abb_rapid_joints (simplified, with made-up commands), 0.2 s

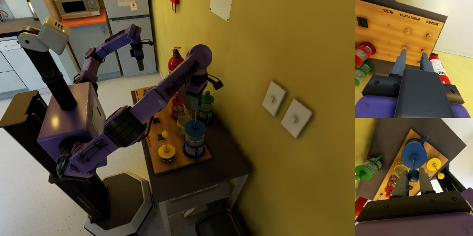R joints 136 18 58 64 94 121 40, 552 -132 320, 0 0 -100, -70 -71 0, 26. L joints 128 84 83 112 -6 -157 -78, 386 401 248, 0 0 -100, -4 100 0, 35. Torso joints 666. Base. Camera 322 -675 818, 18 69 -70, 96 -29 -3
T_ROB_R: MoveAbsJ [136.3,18.0,57.6,64.4,93.6,120.5,40.1], v10, fine, tool0;
T_ROB_R: g_MoveTo 26.3;
T_ROB_L: MoveAbsJ [127.5,83.8,82.7,112.0,-6.0,-157.2,-77.8], v10, fine, tool0;
T_ROB_L: g_MoveTo 35.3;
Set_torso [666.4];
Set_base [0.0,0.0,0.0];

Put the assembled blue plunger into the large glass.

T_ROB_R: MoveAbsJ [133.0,21.1,59.0,71.3,93.8,113.5,47.2], v150, fine, tool0;
T_ROB_R: g_MoveTo 22.5;
T_ROB_L: MoveAbsJ [127.4,83.5,82.8,111.7,-6.2,-157.0,-78.0], v10, fine, tool0;
Set_base [0.1,0.0,0.0];
